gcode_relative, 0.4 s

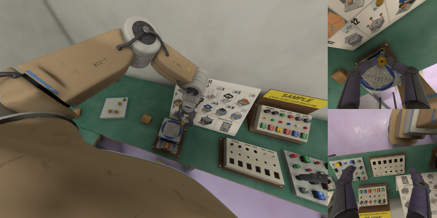R 271 -365 312, 0 0 -100, 0 100 0, 126, tips 0 -74 146, 0 74 147. L 388 73 102, 0 0 -100, -35 -94 -1, 17, tips 0 16 146, 0 -18 146. Base. Head 28 55. Camera 80 32 651, 50 27 -82, 47 -88 0

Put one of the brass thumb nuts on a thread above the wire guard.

T2 G91 G1 X-0.1 Y0.4 Z-0.5 A-0.4 B0.4 C-37.6 S22.4
T2 M100 (thumb) 0.0 18.3 6.6
T2 M100 (index) 0.0 -25.3 9.4
